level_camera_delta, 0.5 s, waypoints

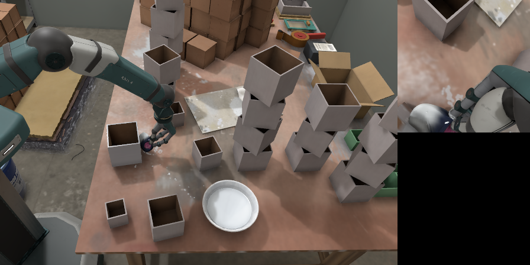R -99 866 720, -56 80 -21, 75 60 28, 0, tips 12 36 124, 23 45 124, 5 49 126. Base. Camera 1709, 6 74 67, 100 -8 0

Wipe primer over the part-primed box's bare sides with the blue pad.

R483538506500500500500t505517494i496492497m500493496 B500500500
